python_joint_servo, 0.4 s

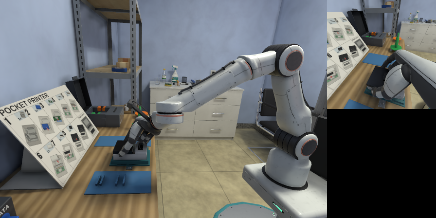R joints -1 22 98 -76 61 131, 744 -149 60, 56 -10 -83, -16 -99 1, 54, tips 25 17 177, 23 119 178, 9 64 89, -14 61 80, -32 59 72. Torso joints 329. Camera 741 499 426, -22 -93 -30, -98 22 4
arm.servo_j([-0.018, 0.385, 1.705, -1.326, 1.060, 2.285])
arm.gripper.move(0.054)
arm.move_thumb(0.025, 0.017, 0.177)
arm.move_index(0.023, 0.119, 0.178)
arm.move_middle(0.009, 0.064, 0.089)
arm.move_ring(-0.014, 0.061, 0.080)
arm.move_little(-0.032, 0.059, 0.072)
torso.move(0.329)

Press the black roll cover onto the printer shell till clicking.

arm.servo_j([-0.016, 0.391, 1.698, -1.315, 1.066, 2.270])
arm.gripper.move(0.039)
arm.move_thumb(0.024, 0.046, 0.173)
arm.move_index(0.024, 0.089, 0.175)
arm.move_ring(-0.015, 0.062, 0.079)
arm.move_little(-0.030, 0.059, 0.073)
